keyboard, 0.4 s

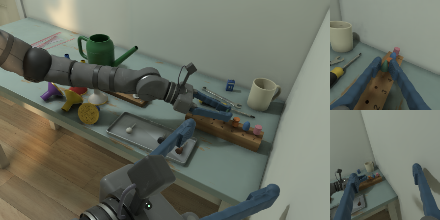R 98 263 227, 75 11 66, 66 4 -75, 124. L 221 481 598, 95 27 -12, -11 -2 -99, 18. Camera 1359, 5 63 78, 100 -7 0

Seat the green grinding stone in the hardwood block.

L> f10 x18
